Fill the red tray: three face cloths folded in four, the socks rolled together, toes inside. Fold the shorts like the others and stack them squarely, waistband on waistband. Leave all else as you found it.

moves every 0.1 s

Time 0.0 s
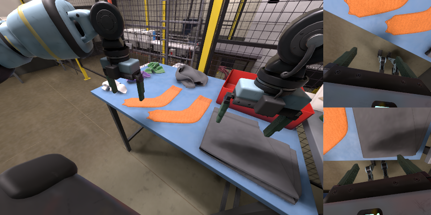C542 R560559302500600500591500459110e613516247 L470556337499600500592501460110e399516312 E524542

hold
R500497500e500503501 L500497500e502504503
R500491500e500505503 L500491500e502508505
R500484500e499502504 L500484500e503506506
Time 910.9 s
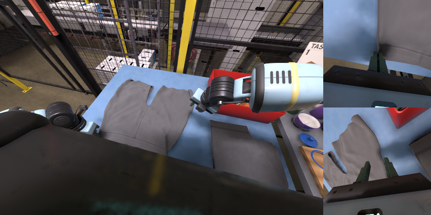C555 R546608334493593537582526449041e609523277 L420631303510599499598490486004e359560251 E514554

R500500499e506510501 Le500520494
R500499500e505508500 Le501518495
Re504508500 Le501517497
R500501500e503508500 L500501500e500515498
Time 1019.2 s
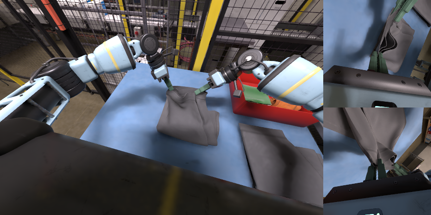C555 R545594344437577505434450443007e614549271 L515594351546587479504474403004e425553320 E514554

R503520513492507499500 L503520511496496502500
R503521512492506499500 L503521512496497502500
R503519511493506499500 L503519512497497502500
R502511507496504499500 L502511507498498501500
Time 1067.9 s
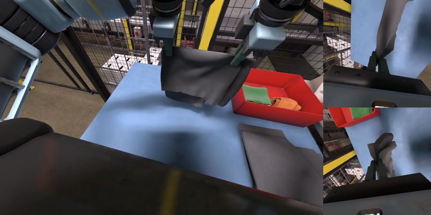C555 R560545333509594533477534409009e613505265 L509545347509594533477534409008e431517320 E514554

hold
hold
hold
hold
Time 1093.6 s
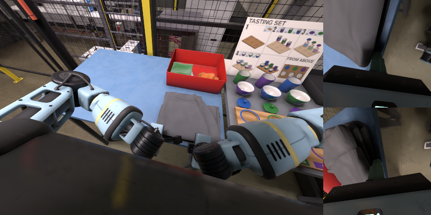C555 R541621291511589544478545414000e605544279 L499621302511589544478545413000e429561319 E514554

R499500506 L500501505
R499501505e497496502 L499501505
R499501505 L499500505
R499501506 L499500505
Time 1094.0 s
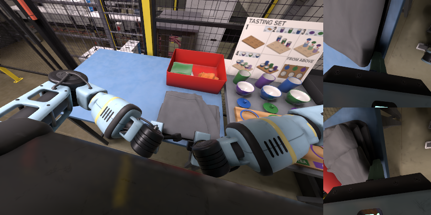C555 R540621293512589544478545414000e605542279 L499621304511589544478545414000e428561319 E514554

hold
L500501501
hold
hold
R499497496499500501500 L498497495
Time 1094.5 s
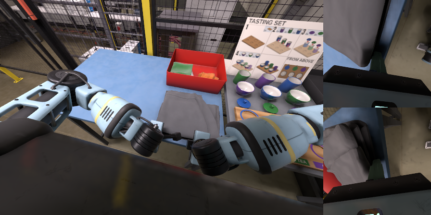C555 R540621293512589544478545414000e604542280 L499621304511589544478545414000e427560319 E514554

R498494492 L497494490
R497493489498500500500 L497492488e505497501
R498492488497499500510 L497491489e504496502
R501485493495498502507 L496486493497500500500e496492502
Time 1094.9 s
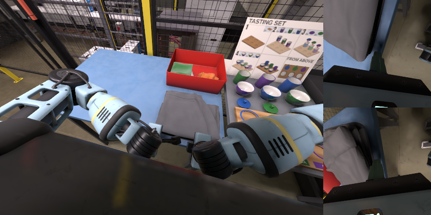C555 R539618289511591541478542412003e605541279 L497617300511589544478545413000e429560320 E514554

R505479498493497502506 L495481499493500500500e487486502
R506477500492495502500 L494478502491501500500
R506477500492495502505 L494478502491501500500
R506476500492495503500 L495478501491501500500
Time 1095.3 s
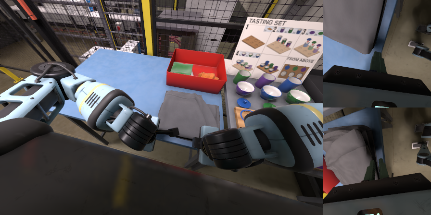C555 R542608288505595531483532407013e612532274 L495608299512594533478535409000e422553320 E514554

R507478501492495503500 L494480502492500500500
R507485511496490501500 L493486508494500500500
R506492521500485499504e508490491 L492492514496500499500
R506496525501482499500e506491492 L491495516498500498500
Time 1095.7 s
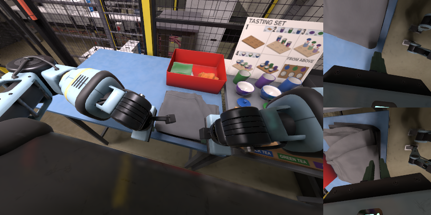C555 R544601293500597525497525403017e618525268 L492602303512596524477526406000e414548319 E514554

R506496526501482500500e508496491 L492495515498501498500
R507495526502482500500e507499492 L492495515498501499500
R507496525502482499505e506499494 L492496515498500499500
R506496525502482499500e503497496 L492495516498500498500
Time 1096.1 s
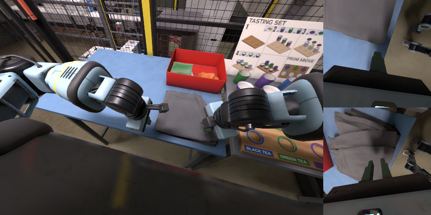C555 R547599304493596526524527407022e621524265 L488600309515597520477523405000e405546315 E514554

R506495526502482499500 L491494516
R507496525502482499500 L491495516498500498500
R507496525501482500504 L492496516498500498500
R506496525501482500500 L492496515498500499500
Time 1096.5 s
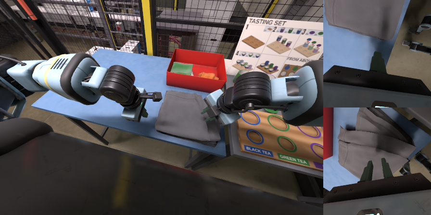C555 R550597316487596526548529417026e622524264 L484598316518597517478521405000e398545312 E514554

R506496526502482499500 L491495515498500499500
R506496526502482499500 L491495515498501498500
R506495525502482500505 L492495515498501498500
R506496525502482500500 L492495516498500499500
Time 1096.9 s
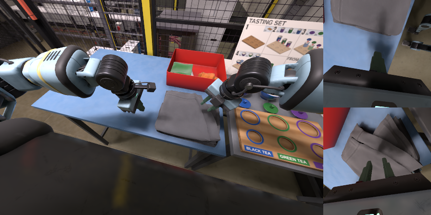C555 R553595327481595523569530434031e621526265 L480595323520597514477518404000e393544309 E514554

R506496524502483499500e495503506 L493495515498500499500
R504498514501489499500e495499504 L495497509499500499500e495496497
R501499504
R500499500
